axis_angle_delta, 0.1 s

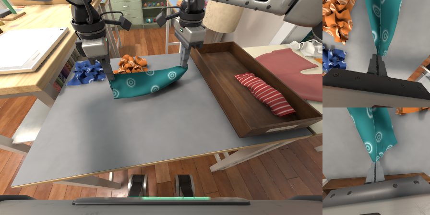R 508 -82 112, -1 0 -100, 96 29 0, 2. L 429 168 113, -1 1 -100, -96 -29 0, 3. Base. Head 0 53. Camera 115 0 352, 61 0 -80, 0 -100 0

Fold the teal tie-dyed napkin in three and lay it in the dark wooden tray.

right position: 0.0 0.0 0.0; gripper: 0.5
left position: 0.0 0.0 0.0; gripper: 0.6
base: 0.0 0.0 0.0
